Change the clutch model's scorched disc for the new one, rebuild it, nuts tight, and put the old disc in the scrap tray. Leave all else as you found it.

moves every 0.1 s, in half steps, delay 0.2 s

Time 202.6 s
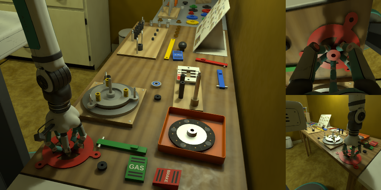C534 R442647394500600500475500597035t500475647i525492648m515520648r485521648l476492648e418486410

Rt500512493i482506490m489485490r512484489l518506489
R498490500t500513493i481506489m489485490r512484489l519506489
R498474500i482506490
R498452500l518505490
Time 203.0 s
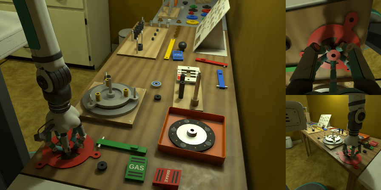C534 R442647394500600500475500597032t500476646i524492647m514520646r485520647l478493647e418486410

R500428498
R500414502i482507490r512485490
R500412504
R507418520
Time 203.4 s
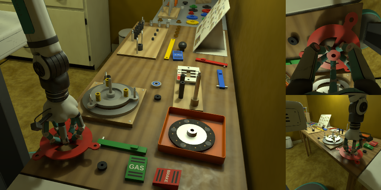C534 R442630394500600499475501597032t500476646i524492646m514520646r485520647l478493647e409476417

R518426541
R527440563
R534462578502498500500
R539480586
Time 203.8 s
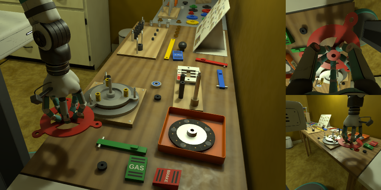C534 R446617402500600499475501597032t500476646i524492646m514520646r485520647l478493647e399467428

R541490588
R543496590500498500500
R541498592
R541498592i483508490l518504490
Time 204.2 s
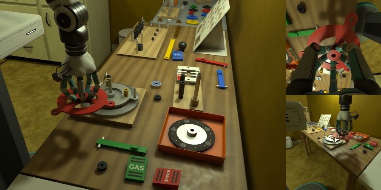C534 R455614422500600499474501596032t500476646i524492646m514520646r485520647l478493647e401467437

R541498592
R541498590502498498500
R541498586
R534498574502498500500
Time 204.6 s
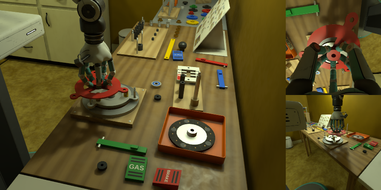C534 R465614442500600499473501596032t500477646i524492646m514520646r485519647l478493647e406468445

R523498555
R514498531
hold
R498496500
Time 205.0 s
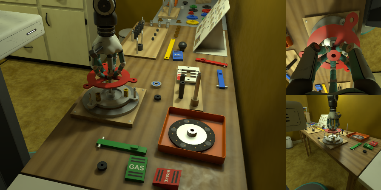C534 R471614455500600499472501596032t500477646i524492646m514520646r485519647l478493647e409470451

hold
hold
R498506498
R498514498502498500500
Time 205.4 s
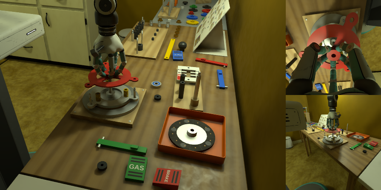C534 R471614456500600500472500596032t500477646i524492646m514520646r485519647l478493647e409470451

R498518498
R498518498
R498522498
R498524498
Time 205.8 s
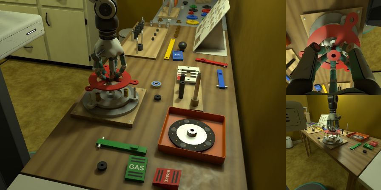C534 R471619456500600500471500596032t500477646i524492646m514520646r485519647l478493647e413472451

R498520498
R498518498
R498516500
R498516500
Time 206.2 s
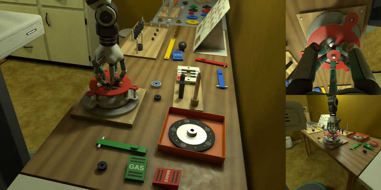C534 R471625455500600500471500596032t500477646i524492646m514520646r485520647l478493646e417475451

R498508498
hold
hold
hold
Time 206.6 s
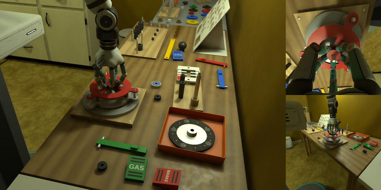C534 R471627455500600500471500596035t500475647i525492647m515521647r484520647l476493647e419476451

Rt500506497i491504496m494492496r507493496l509502496
Rt500501500i499500500m500499500r500499500l501500500
Rt500499500i501500500m500501500r500501500l499500500
hold
R498498500t500499499i501500499m500500499r500500499l500500499
R498496500m501501500r500501500l499499500
R498482498t500495500i504499500m503504500r497504500l495498500
R498466498t500493500i507498500m504506500r496506500l493497500
R498448498i505498501m503504500
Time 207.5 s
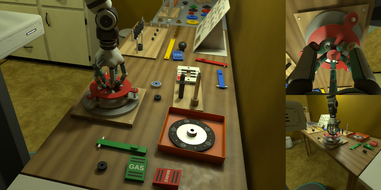C534 R471626456500600500471500596038t500474646i526491646m516522647r484522647l475492647e417476451

R496440502i502499500r499502500l497499500
R493444520500502500500t500499501
R488458543500504500500
R486472569500504500500
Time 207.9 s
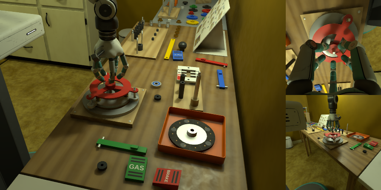C534 R471615456500600500471500596050t500467646i531490647m519527647r480527647l469490647e409470451

R483482587500504500500
R479490593500506500500
R479496595500506500500
R479502595502504500500
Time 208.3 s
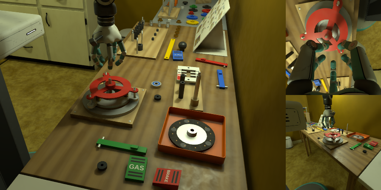C534 R467609475500600499475501597050t500467647i531490646m519527647r481526647l469490647e404468458

R479510593502504500500
R481526589502506500500
R482544579502506500500
R489566553502506500500
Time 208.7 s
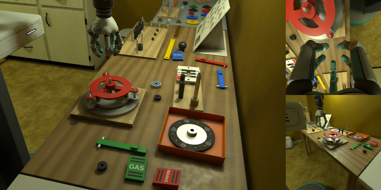C534 R464611494501600499478501598050t500467647i531490646m519527647r481526647l469490647e405471467

R494580528502506500500
R497586510
R498582500
R498566498
